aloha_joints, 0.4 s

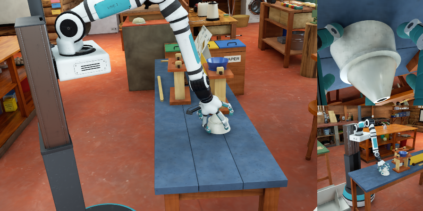R joints 24 65 99 105 20 -147, 620 -158 49, 45 16 -88, 82 30 48, 122, tips 0 -69 147, 66 -22 147, 41 56 147, -40 56 147, -65 -21 147. Torso joints 887. Base. Camera -81 -1276 713, 32 86 -40, 92 -38 -7
[0.419, 1.135, 1.724, 1.835, 0.351, -2.557, 0.77, 0.000, -0.069, 0.147, 0.066, -0.022, 0.147, 0.041, 0.056, 0.147, -0.040, 0.056, 0.147, -0.065, -0.021, 0.147, 0.887, 0.000, 0.000, 0.000]

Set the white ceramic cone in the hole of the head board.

[0.419, 1.135, 1.724, 1.836, 0.351, -2.558, 0.71, 0.000, -0.063, 0.147, 0.059, -0.019, 0.147, 0.038, 0.053, 0.147, -0.038, 0.053, 0.147, -0.061, -0.020, 0.147, 0.887, 0.000, 0.000, 0.000]
